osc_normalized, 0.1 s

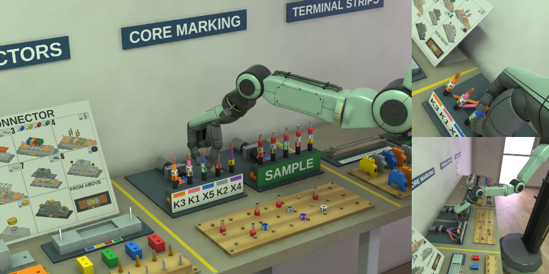R 743 233 109, 4 5 -100, 98 20 5, 3, tips 19 41 148, 21 73 150, 9 54 76, -13 51 67. Base. Camera -477 1261 804, 71 -60 -37, -66 -76 -3

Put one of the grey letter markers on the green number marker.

[0.000, 0.000, 0.060, 0.000, 0.000, 0.000, 0.91, -0.001, -0.018, 0.001, -0.003, 0.017, 0.001, 0.000, 0.000, 0.000, 0.000, 0.000, 0.000, 0.000, 0.000, 0.000]
